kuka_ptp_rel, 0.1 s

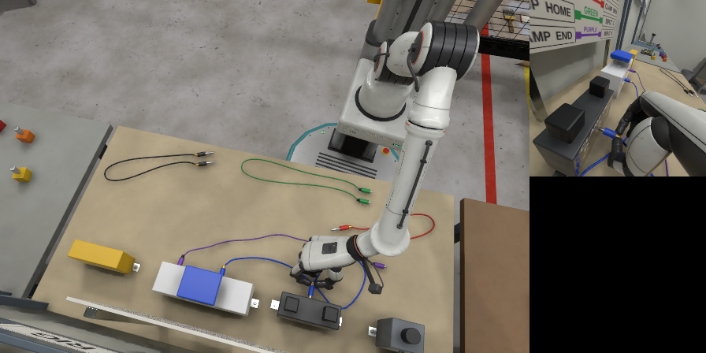R joints -10 34 107 -79 49 140, 702 -31 852, 36 4 -93, 12 -99 0, 0, tips 24 53 155, 26 81 157, 9 62 105, -14 57 93, -30 55 84. Torso joints 522. Base. Camera 877 -101 1875, -40 -16 -90, -35 94 -1

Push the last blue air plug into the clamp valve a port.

; hold
